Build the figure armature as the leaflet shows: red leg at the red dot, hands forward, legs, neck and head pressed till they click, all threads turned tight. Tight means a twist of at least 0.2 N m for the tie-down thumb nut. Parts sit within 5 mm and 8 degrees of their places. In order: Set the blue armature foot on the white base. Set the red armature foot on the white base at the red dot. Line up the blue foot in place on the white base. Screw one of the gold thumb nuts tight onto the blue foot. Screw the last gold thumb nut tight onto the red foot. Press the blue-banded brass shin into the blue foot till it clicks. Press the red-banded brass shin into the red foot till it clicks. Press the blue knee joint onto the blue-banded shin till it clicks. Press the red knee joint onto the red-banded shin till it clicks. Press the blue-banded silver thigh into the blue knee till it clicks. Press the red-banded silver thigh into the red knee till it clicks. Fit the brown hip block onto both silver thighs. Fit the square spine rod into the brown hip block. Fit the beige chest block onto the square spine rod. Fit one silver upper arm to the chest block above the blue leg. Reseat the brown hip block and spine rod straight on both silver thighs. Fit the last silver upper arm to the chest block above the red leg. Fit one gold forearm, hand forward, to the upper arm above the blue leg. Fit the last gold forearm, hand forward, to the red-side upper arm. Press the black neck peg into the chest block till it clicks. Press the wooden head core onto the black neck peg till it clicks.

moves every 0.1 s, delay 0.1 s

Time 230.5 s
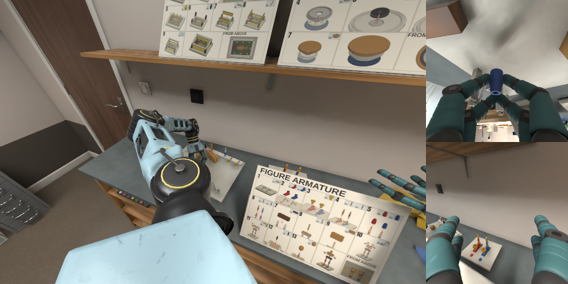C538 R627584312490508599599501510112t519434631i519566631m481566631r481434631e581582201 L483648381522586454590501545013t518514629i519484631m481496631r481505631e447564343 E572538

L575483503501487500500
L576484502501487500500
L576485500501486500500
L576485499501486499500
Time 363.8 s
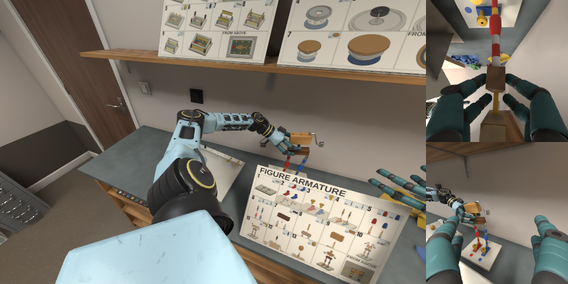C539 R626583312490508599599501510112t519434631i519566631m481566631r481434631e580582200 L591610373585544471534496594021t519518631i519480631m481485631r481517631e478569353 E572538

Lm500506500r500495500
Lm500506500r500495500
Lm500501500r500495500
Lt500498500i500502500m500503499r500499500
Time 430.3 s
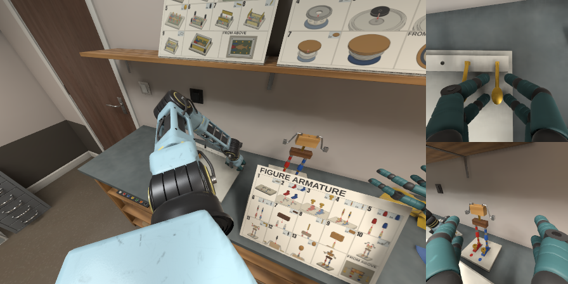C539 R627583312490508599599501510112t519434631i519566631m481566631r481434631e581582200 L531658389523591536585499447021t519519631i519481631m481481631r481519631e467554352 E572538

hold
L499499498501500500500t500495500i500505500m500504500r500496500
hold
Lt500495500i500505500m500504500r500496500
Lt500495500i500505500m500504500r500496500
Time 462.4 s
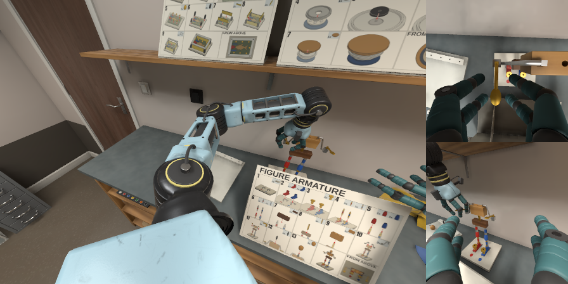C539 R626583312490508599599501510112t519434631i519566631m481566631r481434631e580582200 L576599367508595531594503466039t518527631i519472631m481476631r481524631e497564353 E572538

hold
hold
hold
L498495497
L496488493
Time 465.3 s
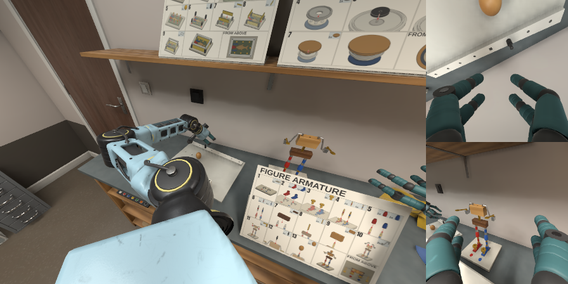C539 R627583312490508599599501510112t519434631i519566631m481566631r481434631e581582201 L491632422541575551438482576040t518528631i519472631m481472631r481528631e431571327 E572538

L487533532494482485500
L492529521497489490500
L496520511499494495500
hold
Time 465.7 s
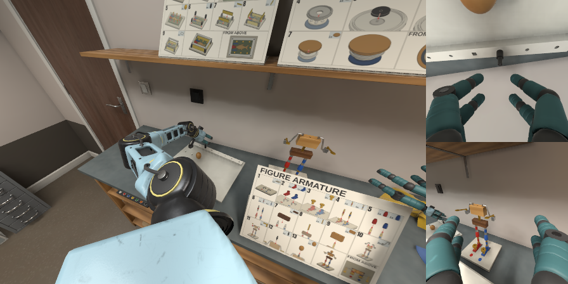C539 R627583312490508599599501510112t519434631i519566631m481566631r481434631e581582200 L487643432543572554422500562040t518528631i519472631m481472631r481528631e439579332 E572538

L500502500
hold
hold
hold
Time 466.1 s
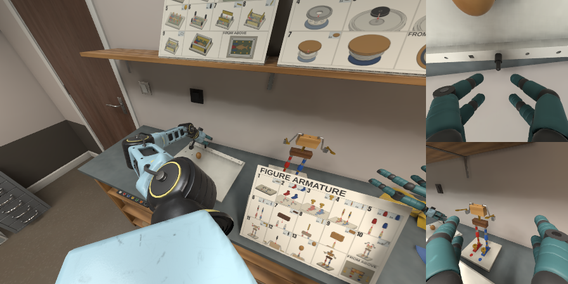C539 R627583312490508599599501510112t519434631i519566631m481566631r481434631e581582201 L487645433543572555421501561040t518528631i519472631m481472631r481528631e440581334 E572538

L499503499t500495500i500505500m500505500r500495500
L499508500
L499511499500500501500t500495500i500505500
L500511499t500495500i500505500m500505500r500495500
L499510499t500495500i500505500m500505500r500495500
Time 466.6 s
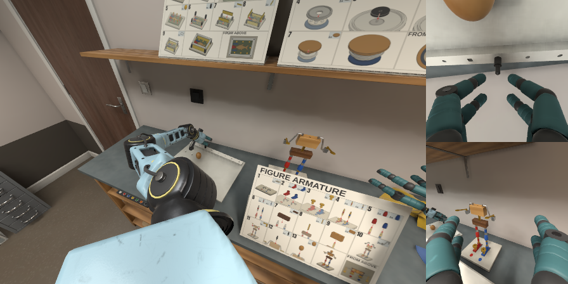C539 R627583312490508599599501510112t519434631i519566631m481566631r481434631e581582201 L487647433543572555421500561031t518524631i519476631m481476631r481524631e441582334 E572538

L499507499500500500500t500495500i500505500
L499504498t500495500i500505500m500505500r500495500
Lt500495500i500505500m500505500r500495500
Lt500495500i500505500
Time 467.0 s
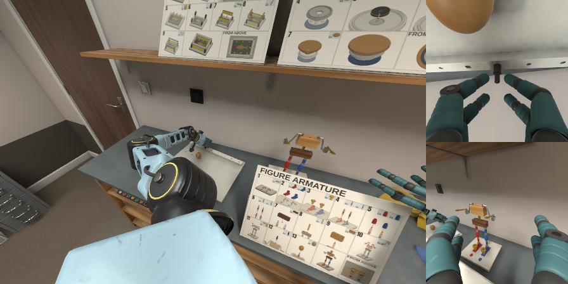C539 R627583312490508599599501510112t519434631i519566631m481566631r481434631e581582200 L487651434542572555421500561020t518518631i519481631m481481631r481519631e442583334 E572538

Lt500495500i500505500m500505500r500495500
Lt500495500i500505500m500505500r500496500
Lt500495500i500505500r500496500
Lt500495500i500505500m500505500r500495500
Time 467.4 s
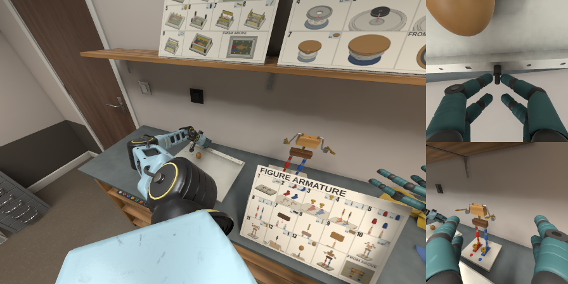C539 R627583312490508599599501510112t519434631i519566631m481566631r481434631e581582201 L487651433542572555421500561009t518512631i519487631m481486631r481514631e442583334 E572538

Lt500499500i500502500m500505500
Lt500501500i500500499r500495500
Li500500499m500505500r500495500
Lm500505500
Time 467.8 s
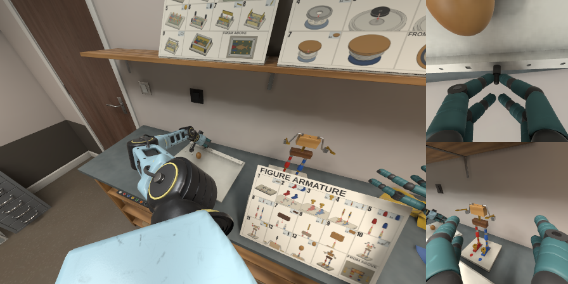C539 R627583312490508599599501510112t519434631i519566631m481566631r481434631e581582201 L487651433542572555421500561006t518510632i519488632m481491631r481509631e442583335 E572538

Lt500496499i500505499m500503499r500497499
Lt500490496i500513495m500511494r500489494
Lt500486493i500521490m500518489r500482489
Lm500517490r500483490
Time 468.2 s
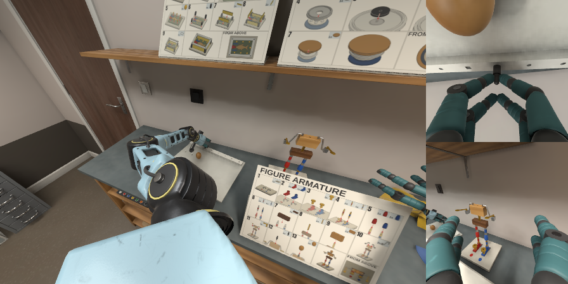C539 R627583312490508599599501510112t519434631i519566631m481566631r481434631e581582201 L487651433542572555421500561004t518509631i519489631m481494631r481507631e442583334 E572538

Lt500488494m500517490r500483490
Li500520490
Lm500518490r500482490
Lt500488495i500521489
hold
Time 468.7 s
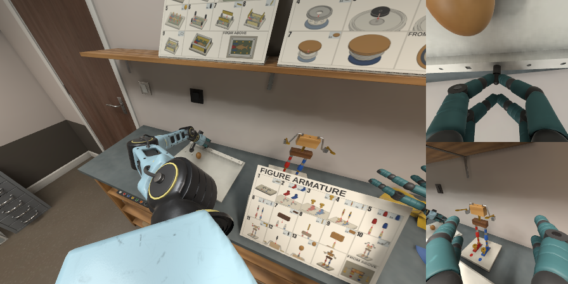C539 R627583312490508599599501510112t519434631i519566631m481566631r481434631e581582200 L487651433542572555421500561002t518508630i519490631m481495630r481506630e442583334 E572538

Lt500487494i500522488m500519489r500481489
hold
L500497499
L499491499
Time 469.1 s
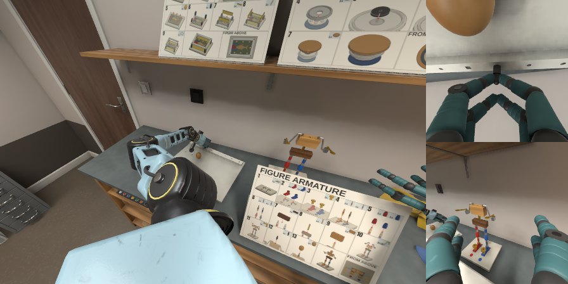C539 R627583312490508599599501510112t519434631i519566631m481566631r481434631e581582200 L487651433542572555421500561002t518508630i519490630m481495630r481506630e442583334 E572538

L500482498
L501470496e491488497
L504460492e487484494
L509452485500501500500
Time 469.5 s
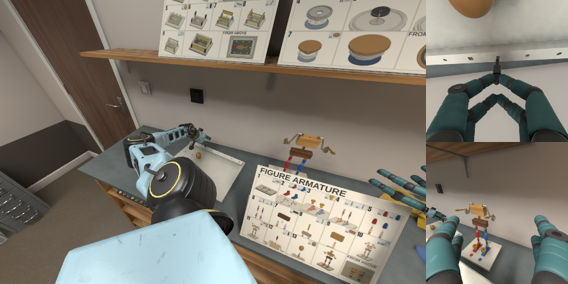C539 R627583312490508599599501510112t519434631i519566631m481566631r481434631e581582200 L487644433542572555421500561002t518508630i519490630m481495630r481506630e440581334 E572538

L515448478501502500500
L521445471501503500500e481478486
L525443466501503499500e483481486
L529442462501503499500e484484484
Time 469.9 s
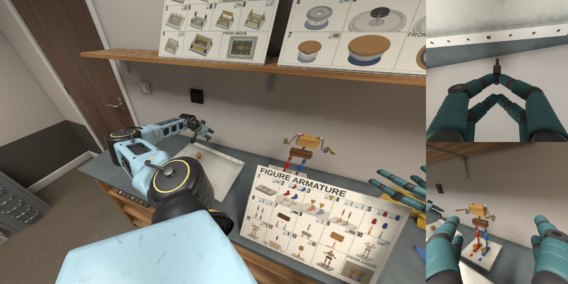C539 R627584312490508599599501510112t519434631i519566631m481566631r481434631e581582201 L493627426543572554422499563001t518508630i519490630m481495630r481506630e434573330 E572538

L532443460501504500500e488484488
L535444458501504500500e492488491
L538446457500504500500
L541448457500504499500
